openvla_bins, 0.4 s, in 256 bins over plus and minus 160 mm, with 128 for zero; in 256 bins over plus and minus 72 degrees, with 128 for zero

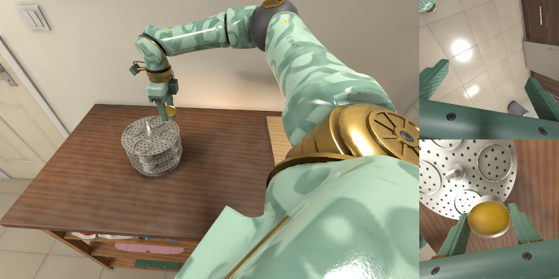R -138 -92 642, 1 70 72, 15 -71 69, 54. L -372 241 156, -13 95 27, -56 15 -82, 110. Base. Head -53 46. Camera 608, 0 -70 -72

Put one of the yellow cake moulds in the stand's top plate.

115 117 114 128 128 128 112 128 128 128 128 128 128 255 128 128 128 128 128
